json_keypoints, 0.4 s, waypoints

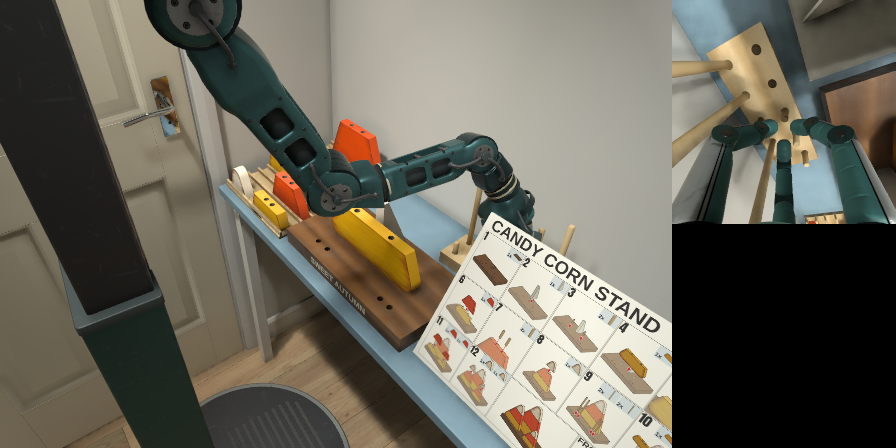R 554 -154 97, 5 0 -100, -70 71 -4, 19, tips 0 -17 151, 15 9 151, -15 9 151. Base. Camera -94 -629 780, 39 67 -63, 86 -51 -2
{"arm": {"points": [547.4, -153.3, 216.6, 567.5, -167.3, 97.5, 540.4, -139.8, 96.0], "thumb": [0.0, -17.4, 151.5], "index": [15.2, 8.8, 151.1], "middle": [-15.5, 8.9, 150.9]}, "base": [0.0, 0.0, 0.000]}

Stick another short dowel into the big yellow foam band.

{"arm": {"points": [546.2, -154.9, 202.6, 568.9, -170.3, 83.9, 539.2, -140.0, 81.9], "thumb": [0.0, -19.4, 152.4], "index": [17.2, 9.8, 152.1], "middle": [-17.5, 9.9, 151.9]}, "base": [-0.1, 0.0, 0.000]}
